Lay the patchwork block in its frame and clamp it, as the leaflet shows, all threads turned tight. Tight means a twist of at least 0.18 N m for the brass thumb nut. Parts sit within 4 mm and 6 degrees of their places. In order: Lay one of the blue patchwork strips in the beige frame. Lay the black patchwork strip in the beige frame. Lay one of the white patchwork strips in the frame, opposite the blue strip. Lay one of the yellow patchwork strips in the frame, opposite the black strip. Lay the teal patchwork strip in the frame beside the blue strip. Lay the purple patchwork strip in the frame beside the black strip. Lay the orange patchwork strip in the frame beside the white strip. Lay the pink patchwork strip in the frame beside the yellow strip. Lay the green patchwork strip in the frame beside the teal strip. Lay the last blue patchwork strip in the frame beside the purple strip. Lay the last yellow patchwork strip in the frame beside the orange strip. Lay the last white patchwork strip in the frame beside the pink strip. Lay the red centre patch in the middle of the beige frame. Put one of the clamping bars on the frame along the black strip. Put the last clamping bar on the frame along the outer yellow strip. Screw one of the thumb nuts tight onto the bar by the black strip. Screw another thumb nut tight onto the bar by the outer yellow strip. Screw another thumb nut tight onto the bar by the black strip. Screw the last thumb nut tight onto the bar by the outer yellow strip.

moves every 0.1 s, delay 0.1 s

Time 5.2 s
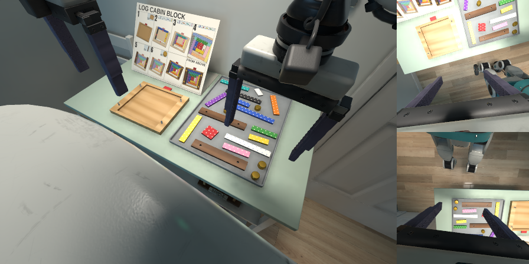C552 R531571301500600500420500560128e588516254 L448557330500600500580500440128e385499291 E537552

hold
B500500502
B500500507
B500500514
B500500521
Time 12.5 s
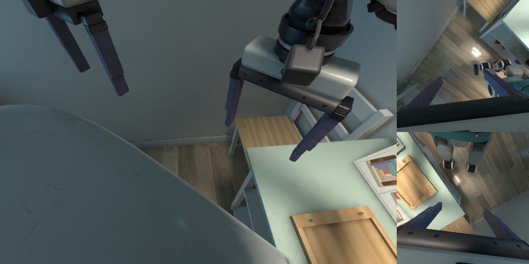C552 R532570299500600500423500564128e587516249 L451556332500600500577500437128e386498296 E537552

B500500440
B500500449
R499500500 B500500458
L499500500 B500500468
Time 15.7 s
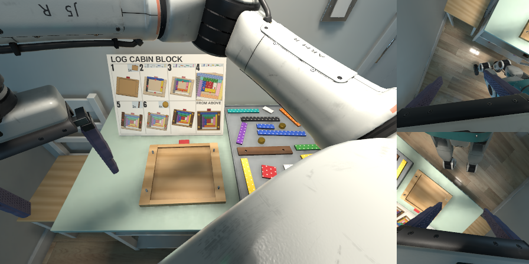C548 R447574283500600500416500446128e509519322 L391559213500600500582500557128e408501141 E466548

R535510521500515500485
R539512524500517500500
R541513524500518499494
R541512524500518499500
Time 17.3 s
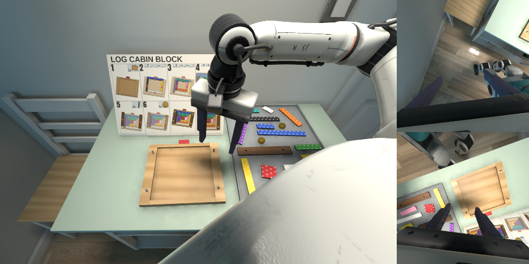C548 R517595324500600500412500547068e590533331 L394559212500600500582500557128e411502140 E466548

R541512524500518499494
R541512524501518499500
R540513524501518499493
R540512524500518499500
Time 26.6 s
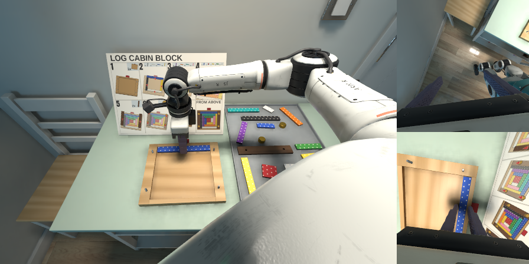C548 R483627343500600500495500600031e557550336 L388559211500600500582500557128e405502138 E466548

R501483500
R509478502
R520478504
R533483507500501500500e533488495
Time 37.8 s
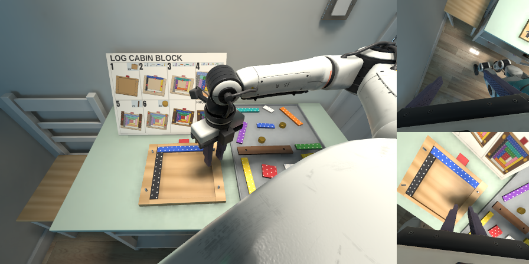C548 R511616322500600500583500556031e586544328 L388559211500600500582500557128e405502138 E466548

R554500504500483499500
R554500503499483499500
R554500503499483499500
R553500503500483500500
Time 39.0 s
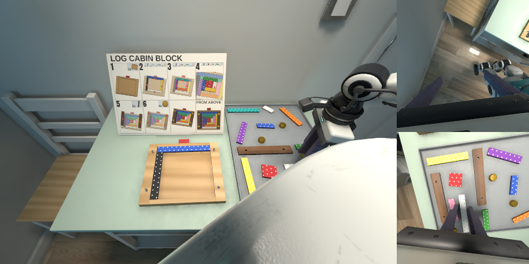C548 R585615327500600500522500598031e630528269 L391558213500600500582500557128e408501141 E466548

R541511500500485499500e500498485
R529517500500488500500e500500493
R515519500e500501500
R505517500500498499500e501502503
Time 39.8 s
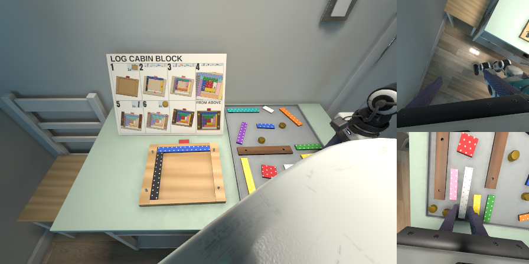C548 R607625327500600500498500600034e633529263 L394559212500600500582500557128e411502140 E466548

R500500500
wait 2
R499504499
R499509499
R499511500
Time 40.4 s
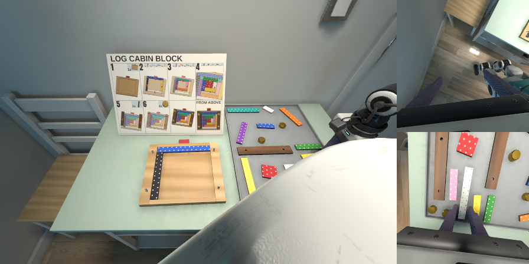C548 R607627327500600500498500600034e633529263 L394559212500600500582500557128e411502140 E466548

R500510500
hold
hold
hold
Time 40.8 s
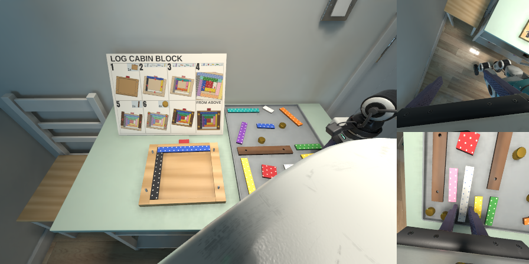C548 R607630327500600500498500600034e633529265 L394559212500600500582500557128e411502140 E466548

R500500500500500500466
hold
hold
hold
hold
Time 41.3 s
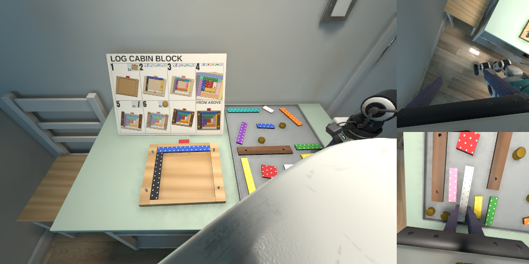C548 R607630327500600500498500600022e633529265 L394559212500600500582500557128e411502140 E466548

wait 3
R500493500
R499485500
R495478500
R489474500e500499493
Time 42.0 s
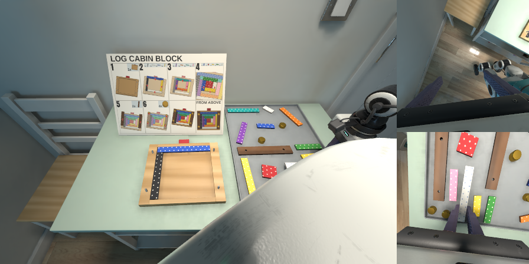C548 R606625327500600500498500600022e633528264 L394559212500600500582500557128e411502140 E466548

R478476500
R467482501
R458490501
R452495501
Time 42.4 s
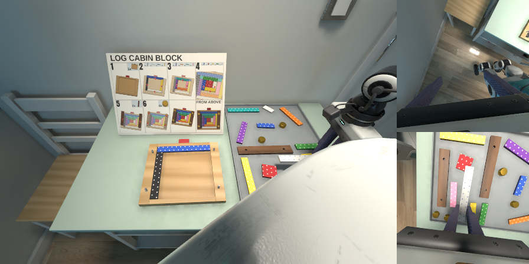C548 R587619325501600500499500600022e624530262 L385561212500600500582500557128e402505140 E466548

R449498500500499501500e497509533
R449500499e493511539
R449500499e491511541
R449500499
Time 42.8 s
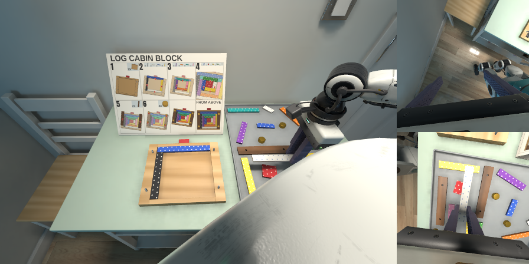C548 R565618325500600500498500600022e623533277 L385561212500600500582500557128e402505139 E466548

R448501497
R448500496
R449500495500499500500
R450500494
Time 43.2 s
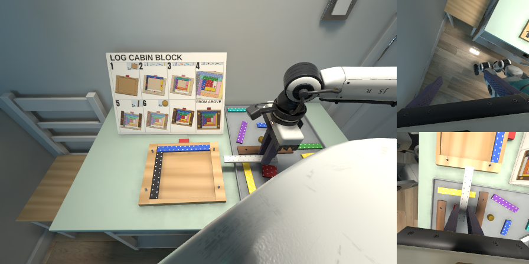C548 R544615324501600500497500600022e617535299 L388558211500600500582500557128e405502138 E466548

R450500491
R450500489500500501500e460510541
R451500485e454507538
R453500481
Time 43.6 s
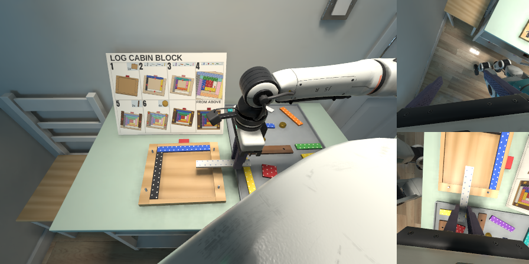C548 R523616319501600500496500600022e600542319 L388559211500600500582500557128e405502138 E466548

R457501474500499501500
R460502469
R466504470
R473507476
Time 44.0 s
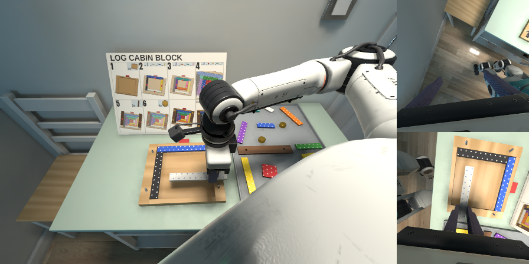C548 R503616306500600500495500600022e572547333 L388559211500600500582500557128e405502138 E466548

R483511485
R492512492
R497508497
R498503499
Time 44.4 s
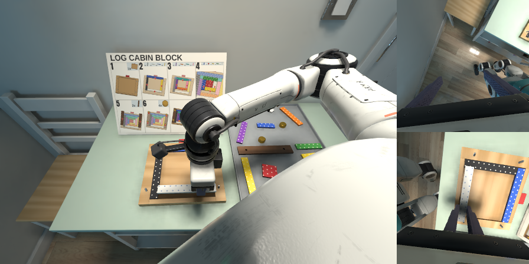C548 R498621301500600500495500600022e566550335 L388559211500600500582500557128e405502138 E466548

hold
hold
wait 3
R501504500500499500500
R501508499
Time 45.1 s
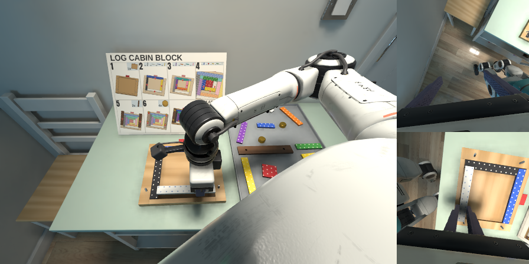C548 R498621301500600500495500600022e565550335 L388559211500600500582500557128e405502138 E466548

R501510499
R500510500
R500508500
R500506500
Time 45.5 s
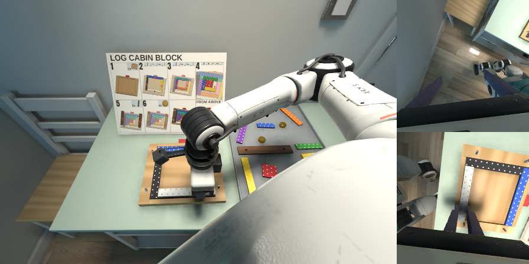C548 R498625301500600500494500600022e565552334 L388559211500600500582500557128e405502138 E466548

R500504499
R500503499
R500501499
R500500499
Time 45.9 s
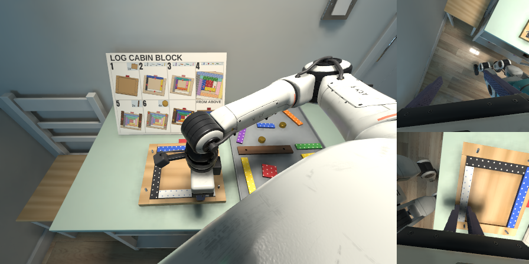C548 R498627301500600500494500600022e565553334 L388559211500600500582500557128e405502138 E466548

hold
hold
R500500500500500500510
R500500500500500500509
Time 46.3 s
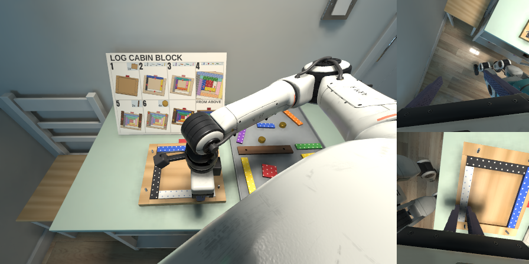C548 R498627300500600500494500600022e565553334 L388559211500600500582500557128e405502138 E466548

hold
hold
hold
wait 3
R500492500
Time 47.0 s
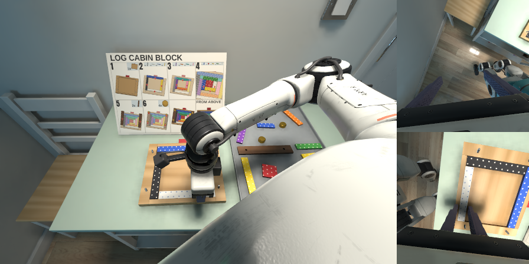C548 R498627300500600500494500600031e565553334 L388559211500600500582500557128e405502138 E466548

R500485500
R503482501500505500500e503488501
R507483503500511500500
R511486505500515500500
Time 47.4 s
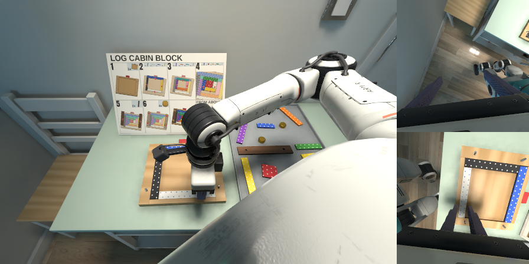C548 R499621301500600500500500600031e566551334 L388559211500600500582500557128e405502138 E466548

R514490505500517500500
R515493506500517500500
R516495506500517499500
R516496506500518499500
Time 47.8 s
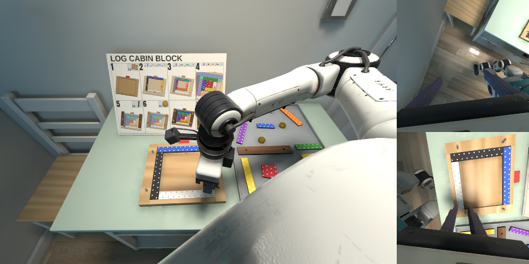C548 R511616305500600500525500597031e580547334 L394558212500600500582500557128e411502140 E466548

R516497507500518500500
R517499507500518500500
R517500506500518500500
R516500506500518500500
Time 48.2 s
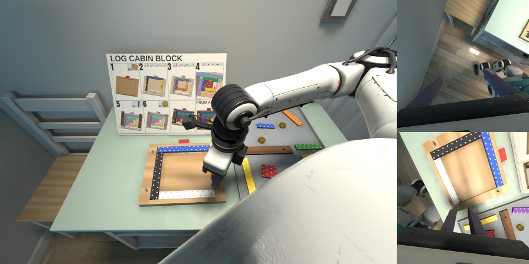C548 R518615308500600500550500586031e589546331 L394558212500600500582500557128e411502140 E466548

R516500507500517500503
R517500507500517500500
R517500507500518500500
R517500507500518499500
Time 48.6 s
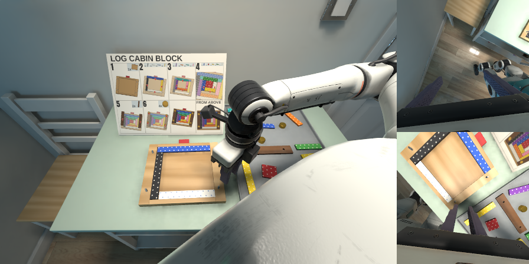C548 R526615311500600500572500570033e598544326 L394558212500600500582500557128e411502140 E466548

R517500506500518499500
R517501506500518500500
R516502507500517500500
R516503507500517500500
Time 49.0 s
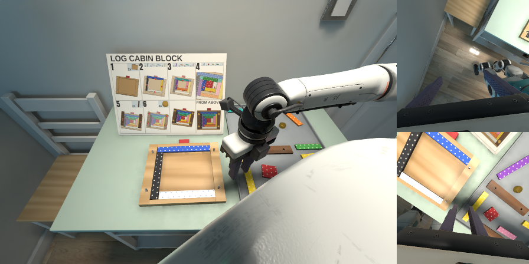C548 R533616314500600500588500548034e607542320 L394558212500600500582500557128e411502140 E466548

R516503507500518500500
R516505506500518500500
R515507506500518500500
R513511505500517500500
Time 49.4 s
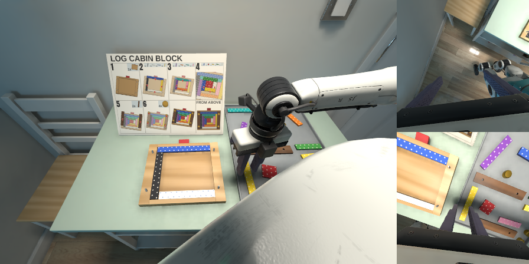C548 R540618317500600500597500523034e614539313 L394558212500600500582500557128e411502140 E466548

R510514504500515500500
R506515502500509499500
R502513501
R500509500
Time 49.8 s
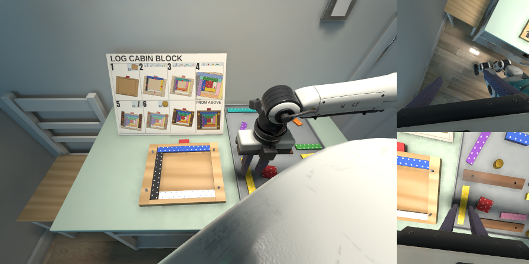C548 R541623318500600500600500504034e614538309 L391558213500600500582500557128e408501141 E466548

R500504500
hold
hold
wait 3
R501505500
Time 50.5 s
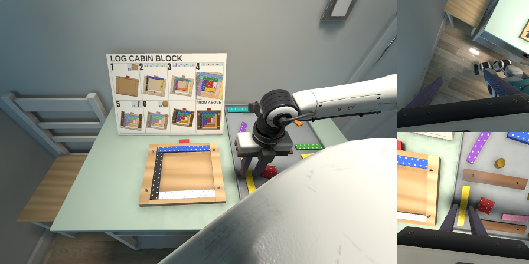C548 R543625318500600500600500505034e616539311 L394558212500600500582500557128e411502140 E466548

R501509500
R501510499
R500510499
hold
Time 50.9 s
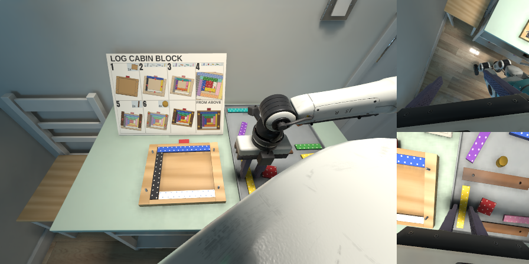C548 R544629318501600500600500505034e615540311 L394558212500600500582500557128e411502140 E466548

R500502500
hold
R500500500500500500466
hold
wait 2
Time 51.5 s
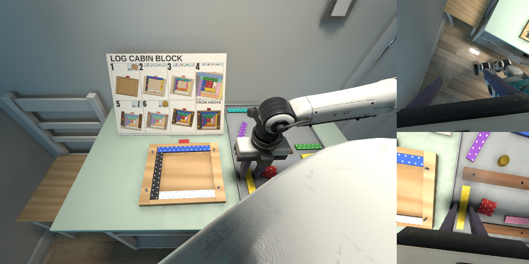C548 R544630318501600500600499505034e615540311 L394558212500600500582500557128e411502140 E466548

hold
hold
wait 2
R500492500
R499483500
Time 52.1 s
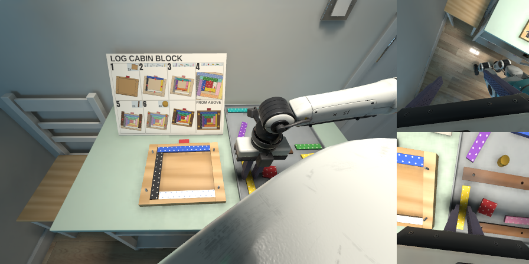C548 R544629318501600500600499505022e615540311 L394558212500600500582500557128e411502140 E466548

R495477501
R488474502
R476477504
R464483506e471508531
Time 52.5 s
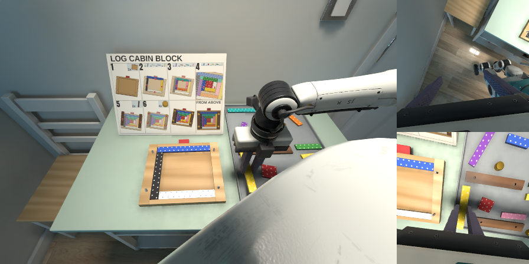C548 R537619319500600500600500504022e612539311 L391558213500600500582500557128e408501141 E466548

R455491509500500500500e459510537
R451497510e452510536
R454503508
R461507507
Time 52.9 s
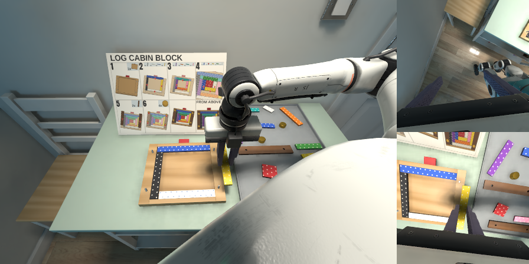C548 R514616321501600500600499505022e591544325 L388559211500600500582500557128e405502138 E466548

R475511505
R488512502
R495509501
hold
